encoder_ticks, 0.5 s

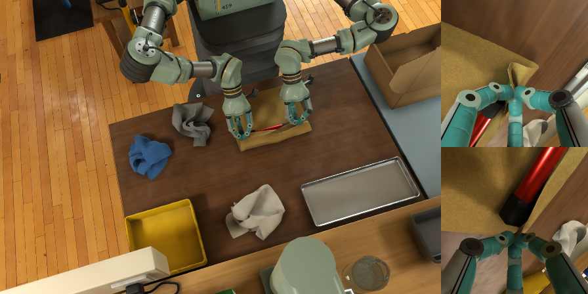R joints 107 25 -126 128 70 -82 140, 502 -112 840, 57 0 -82, 82 0 57, 0, tips 0 -8 147, 3 5 148, -6 4 149. L joints 85 28 -100 124 79 -107 15, 507 84 832, 57 0 -82, 41 87 29, 0, tips 0 7 143, 7 -4 143, -6 -2 142. Torso joints 279. Base. Camera 1037 -252 1953, -42 5 -91, 27 96 -7
3262,2334,612,3505,2849,1114,3644,0,0,-8,147,3,5,148,-6,4,149,3017,2361,909,3463,2945,827,2223,0,0,7,143,7,-4,143,-6,-2,142,279,0,0,2048

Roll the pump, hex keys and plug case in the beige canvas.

3261,2334,612,3505,2849,1114,3644,32,0,16,131,-24,-14,122,25,-14,121,3034,2359,902,3496,2969,803,2262,0,0,2,141,-1,0,139,0,0,140,279,0,0,2048
